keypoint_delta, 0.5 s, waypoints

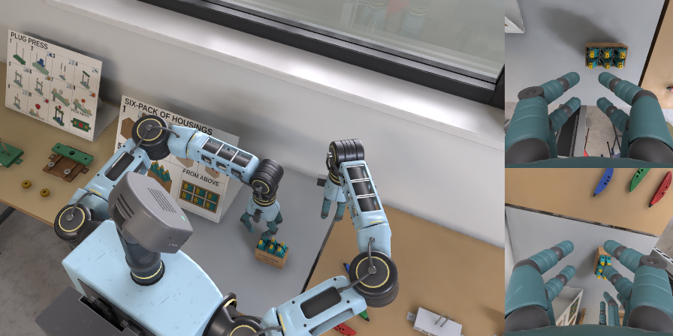R 235 1040 731, 0 100 0, -24 0 -97, 34, tips 18 -25 131, 19 25 131, -19 26 131, -19 -26 131. L 46 1109 716, -3 100 1, 91 3 -41, 21, tips 19 19 131, 19 -19 131, -19 -19 131, -19 19 131. Base. Camera 1290, 2 77 64, 100 -2 0

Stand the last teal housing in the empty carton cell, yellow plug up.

done
